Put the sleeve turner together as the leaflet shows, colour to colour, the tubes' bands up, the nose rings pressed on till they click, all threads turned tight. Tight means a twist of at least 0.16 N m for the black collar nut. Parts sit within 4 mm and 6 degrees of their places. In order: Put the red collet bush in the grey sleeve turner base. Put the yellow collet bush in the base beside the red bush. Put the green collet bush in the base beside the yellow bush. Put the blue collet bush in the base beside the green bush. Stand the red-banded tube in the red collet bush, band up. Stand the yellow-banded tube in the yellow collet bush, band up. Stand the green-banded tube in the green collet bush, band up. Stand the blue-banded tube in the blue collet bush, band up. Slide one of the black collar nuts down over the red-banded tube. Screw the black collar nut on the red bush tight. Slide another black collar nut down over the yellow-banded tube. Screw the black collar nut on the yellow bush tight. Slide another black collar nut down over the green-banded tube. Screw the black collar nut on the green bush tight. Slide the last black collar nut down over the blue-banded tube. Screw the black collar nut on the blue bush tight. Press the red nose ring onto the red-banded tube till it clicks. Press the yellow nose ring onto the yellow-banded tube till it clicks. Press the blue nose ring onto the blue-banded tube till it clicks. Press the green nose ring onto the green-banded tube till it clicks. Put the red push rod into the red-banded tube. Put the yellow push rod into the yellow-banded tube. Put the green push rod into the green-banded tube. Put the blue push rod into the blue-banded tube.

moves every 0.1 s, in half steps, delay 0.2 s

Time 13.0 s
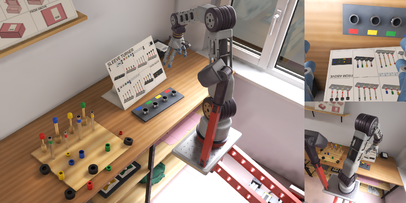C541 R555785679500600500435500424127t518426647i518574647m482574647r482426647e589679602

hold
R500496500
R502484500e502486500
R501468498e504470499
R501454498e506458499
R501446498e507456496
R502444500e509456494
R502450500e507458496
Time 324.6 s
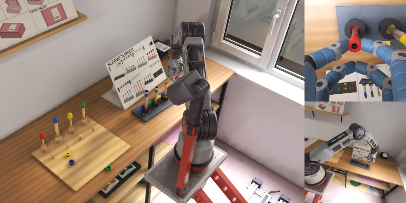C541 R557819679500600499429500430012t518486645i518513645m482504641r482495642e561700604

hold
hold
hold
hold
hold
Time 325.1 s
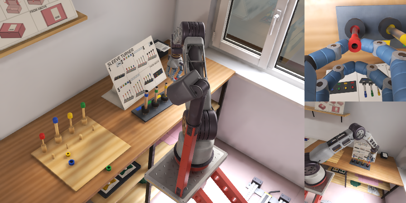C541 R557819679500600499429500430012t518486645i518513645m482504641r482495642e561700603

R500502500
R500504500t500521490i500470484m500479488r500521488
R500504500t500507497i500489496m500492496r500508496
R500504500t500499500i500499500m500500501r500500501
Ri500500499m500501500r500499500
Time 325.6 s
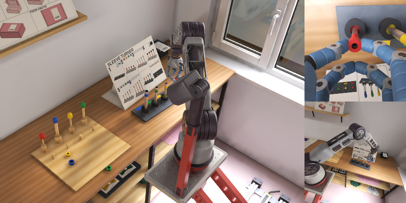C541 R557819679500600499429500430012t518486645i518514645m482504641r482495642e561700604

Ri500500499
Rt500500499i500501500m500500499r500500499
Rt500498500i500502500m500502500r500498500
Rt500493500i500507500m500510501r500490501
Rt500492501i500508501m500513503r500488503
Rt500495501i500506501m500513503r500488503
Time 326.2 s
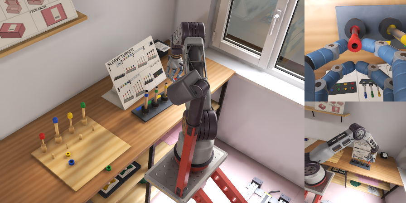C541 R557820679500600499429500430018t518483645i518516645m482507642r482492643e561700604

Rm500509503r500492503
R500496500
R500480500r500497501
R497460497
R484438485500496500500m500501500
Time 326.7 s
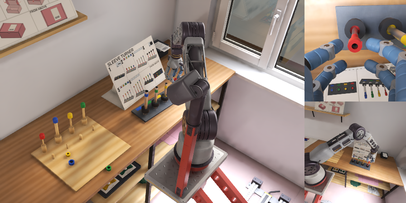C541 R557819679500600499429500430032t518476646i518524646m482523646r482478647e561699603

R468430471500492500500
R447438451500488500500
R431454434500486500500
R420470425500482500500
R418478423500480500500
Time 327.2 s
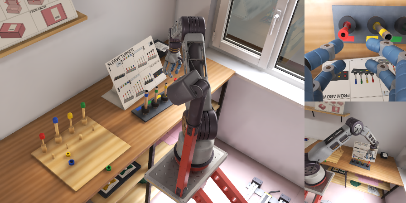C541 R552806674500600500432500426032t518476646i518524646m482524646r482476647e558689596

R417488421498478500500
R417492421498476500500
R417496421498474500500
R415498422500474500500
R417500421500474500500
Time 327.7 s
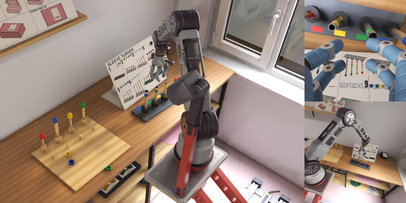C541 R529801653500600500449500414032t518476646i518524646m482524646r482476647e545675582

R417502421498472500500
R417502421498472500500
R417506421498470500500
R417506421500470500500
R417506421500470500500
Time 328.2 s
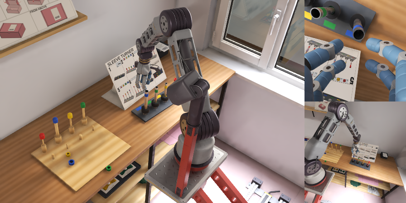C541 R510801635501600500468500405032t518476646i518524646m482524646r482476647e537671574

R417506419500470502500
R417506421499468502500
R417506421498468500500
R417506421498468500500
R417508421500468500500
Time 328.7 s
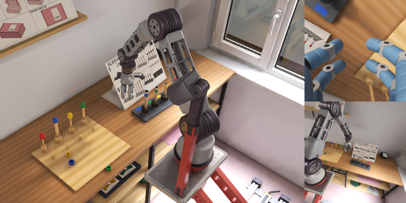C541 R488802615500600500494500400032t518476646i518524646m482524646r482476647e526668564

R418508423500470502500
R415510422500470500500
R417512421498470500500
R417516421498470500500
R420516423499472502500
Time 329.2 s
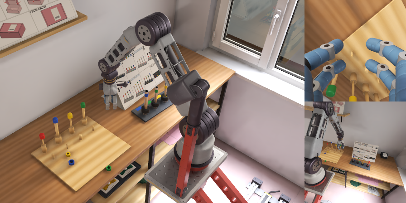C541 R467804595501600501522500402032t518476646i518524646m482524646r482476647e514669554

R417518421500472502500
R417522421500472500500
R418524423500474500500
R420530425498476500500
R422534424499476502500
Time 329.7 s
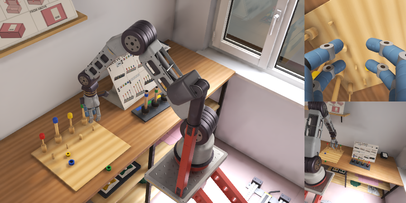C541 R446809575501600501546500411032t518476646i518524646m482524646r482476647e501674545

R422542426499478502500
R427550429500480502500
R431560436500482500500
R444566446500484500500
R455570457499486502500
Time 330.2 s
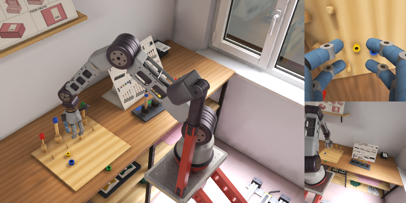C541 R426818556500600500562500422032t518476646i518524646m482524646r482476647e487685536

R471562472499490502500
R484552485
R494538493
R495526497
R498512499
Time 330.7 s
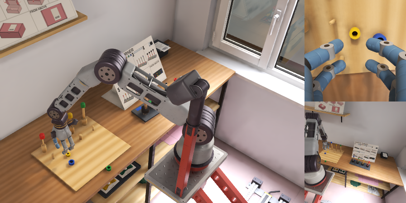C541 R416834547500600500570500429032t518476646i518524646m482524646r482476647e476699531

hold
hold
hold
R501518504
R503534505
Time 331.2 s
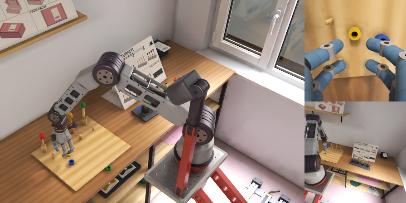C541 R416837546500600500570500429032t518476646i518524646m482524646r482476647e475702531

R503548503
R500546500t500501500i500499500m500499500r500501500
R498538500t500503499i500496499m500496499r500505498
R500524500t500501500i500499500m500499500r500501500
hold
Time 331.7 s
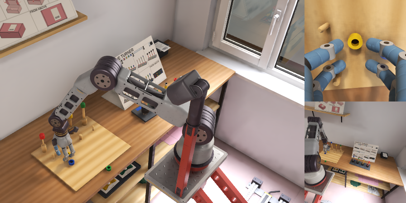C541 R416847547500600500570500429031t518476646i518523646m482523646r482477647e472707532

Rr500498501
hold
R500502500t500501500i500499500m500499500r500501500
Rt500504500i500496500m500496500r500504500
Rt500508500
Rt500504500i500496500m500496500r500504500
Rt500504500i500496500m500496500r500504500
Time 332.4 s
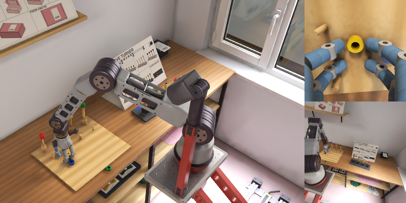C541 R416848547500600500570500429027t518478646i518521646m482521646r482479646e471710533

Rt500499500i500501500m500496500r500504500
Rm500496500r500504500
Rt500505498i500492498m500494498r500506498
Rt500512496i500483494m500486494r500514494
Rt500517493i500476490m500480490r500520490
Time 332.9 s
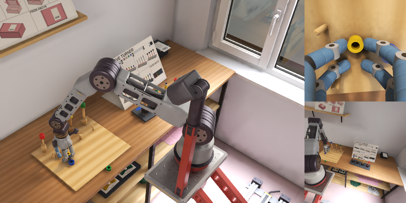C541 R416848547500600500570500429021t518482646i518519646m482515646r482485646e471710533

R500500500i500478491m500485493r500515493
R500492500t500516494i500478491m500488495r500512495
R500482500
R500470500
R500464500
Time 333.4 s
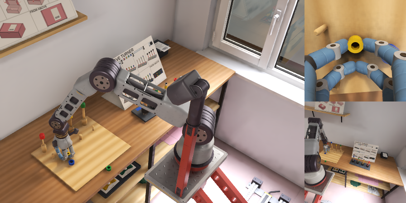C541 R416848547500600500570500429016t518485646i518516646m482506642r482495642e471709533

R500466500
R500478500
R500490500
hold
hold
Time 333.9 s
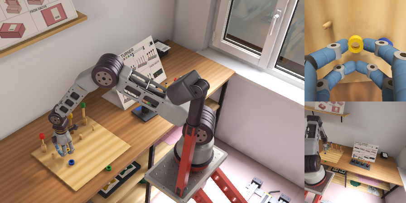C541 R416841547500600500570500429016t518485646i518517646m482506643r482495643e474704532

R503480503t500519491i500473487m500484491r500516491
R508460508500502500500t500527485i500462477m500473482r500527482
R519438520500508500500t500528484i500460476m500472481r500528481
R533432533500512500500t500529483i500459475m500471480r500529480
R551430549500518500500
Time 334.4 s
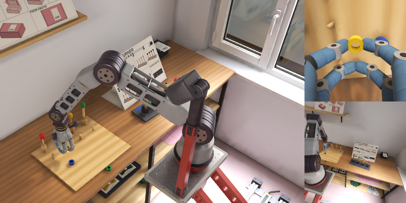C541 R418834549500600500569500427015t518486646i518516646m482505642r482495642e477698533

R562438561500520500500
R570448569500522498500
R573454571501524498500
R576462574501526498500
R576466574500528500500
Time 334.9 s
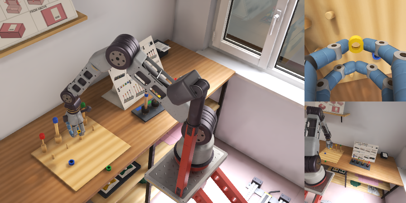C541 R432820562500600500557500418015t518486645i518517646m482505642r482495642e487686538

R578472576500530500500
R578474576500530500500
R579478578500530498500
R579480578500532498500
R579482578502534500500
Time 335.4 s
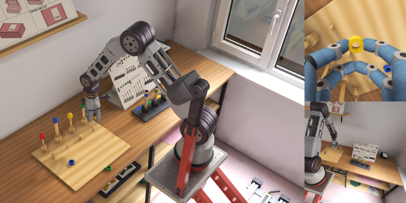C541 R451812581499600500534500406015t518486645i518517646m482505642r482495642e501676548

R579482578502534500500
R579484578502534500500
R579484578500534498500
R580486577500534498500
R579484578500534500500
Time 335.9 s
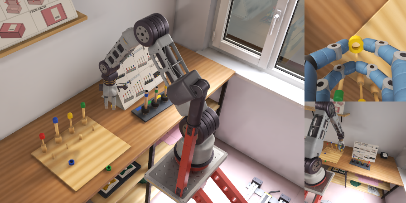C541 R471807600499600500505500400015t518486645i518517646m482505642r482495642e514671557

R579484578502534500500
R579484578502534500500
R579486578500534498500
R580484577500532500500
R579486578500532500500
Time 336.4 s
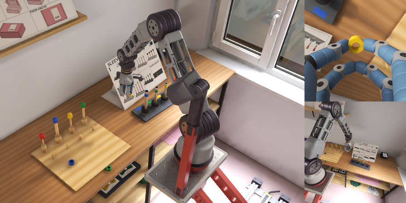C541 R493803622500600500472500404015t518486645i518517646m482505642r482495642e528670568

R580484577502530500500
R579488580501530498500
R581488579501528498500
R579492580500526500500
R580494577500526500500
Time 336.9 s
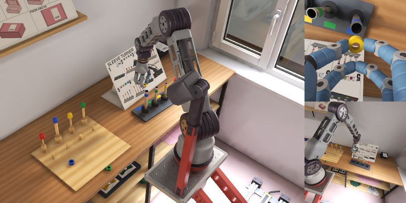C541 R512800640500600500450500413015t518486645i518517646m482505642r482495642e537671575

R579500578500524500500
R576508576501522498500
R571518571502518500500
R562528561502514500500
R545536543500508500500
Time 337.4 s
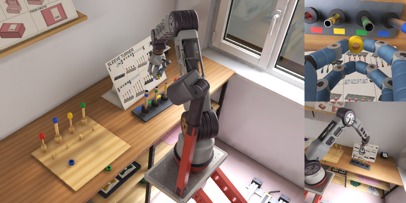C541 R533800661500600500432500426015t518486645i518517646m482505642r482495642e549679587

R525538527500504500500
R512532514
R506524507
R502512501
hold
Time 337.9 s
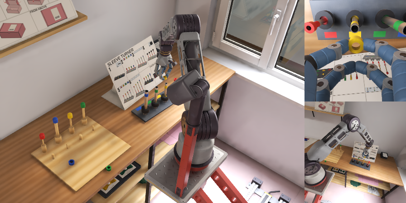C541 R540808668500600500429500429015t518486645i518517646m482505642r482495642e552686594

hold
hold
R503504497
R508508492t501528485
R510510489
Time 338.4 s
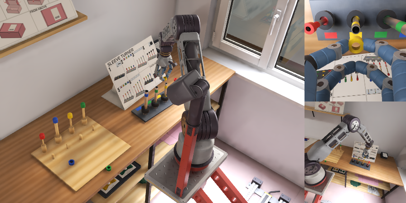C541 R540809668500600500429500429015t518486645i518517646m482505642r482495642e552687594

R510510489
R508510492
R507512494
R503512497
R501512498
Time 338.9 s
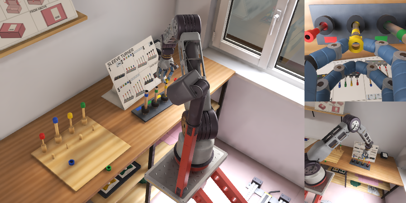C541 R543812665500600500429500429015t519486646i518516646m482505642r482495642e553687594

R500510500
R500510500
R500510502
R500510500
hold
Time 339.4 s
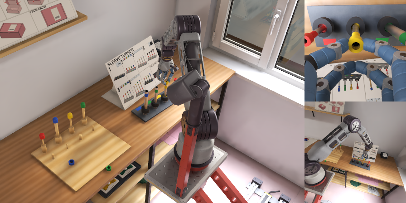C541 R543814665500600500429500429015t519486646i518516646m482505642r482495642e553688595

hold
hold
R500506500
R500512500
R500518500
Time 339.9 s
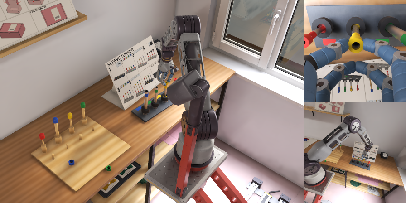C541 R543815665500600500429500429015t519486646i518516646m482505642r482495642e553689596

R500520500
R500520500
R500520498
hold
hold
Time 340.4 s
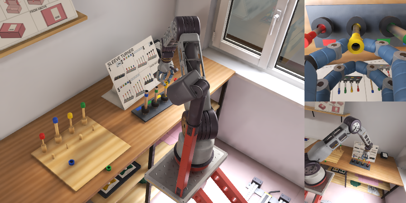C541 R543817666500600500429500429014t519486646i518516645m482505642r482495642e553690596

R500510498
R500502498
R500496498
R501492498
hold
R500496500
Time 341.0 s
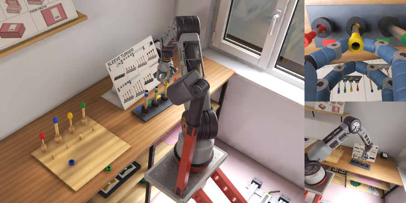C541 R543816665500600500429500429015t519486646i518516646m482505642r482495642e553689596

hold
hold
hold
hold
hold
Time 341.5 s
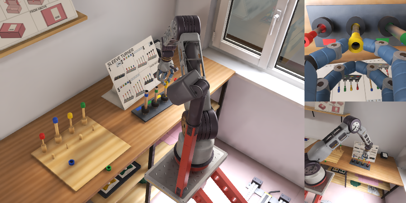C541 R543815665500600500429500429015t519486646i518516646m482505642r482495642e553689596

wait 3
R500502500t499522489i500468483m500478486r500522486
R500504500t500508497i500488496m500492496r500508496
R500504500t500499500i500500501m500500501r500500501
Ri500501500m500501500r500499500
hold
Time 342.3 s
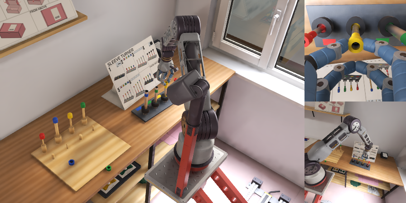C541 R543816665500600500429500429016t519486646i518517646m482505643r482495643e553689596

Rt500500499i500500499m500500499r500500499
Rt500498499i500502499m500502499r500498499
Rt500493500i500506500m500510501r500490501
Rt500489501i500510501m500514503r500485503
Rt500493501i500507501m500514503r500486503
Ri500503500m500510502r500490502
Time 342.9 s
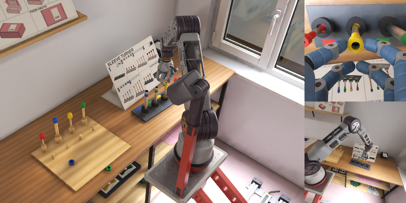C541 R543816665500600500429500429024t519481646i518521646m482510643r482490643e553689596

Ri500499500
R500484500m500503501r500497501
R500464498
R488442486
R473432472
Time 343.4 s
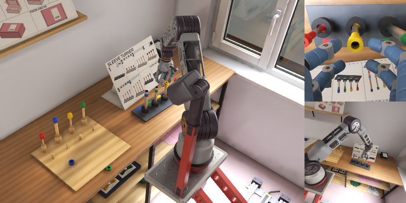C541 R543815665500600500429500429037t519474647i518526647m482524646r482476646e553688595

R451440450
R435456434t500499500i500501500m500502500r500498500
R423476422t500497500i500504500m500504500r500496500
R421486418r500496500
R420496416
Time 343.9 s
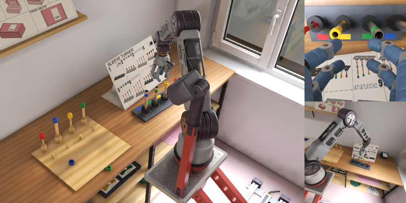C541 R532800654500600501429500429037t519473647i518526647m482526647r482474647e547675582

R420500416i500501500
R420504416
R420506416500502500500
R421508418
R421510418
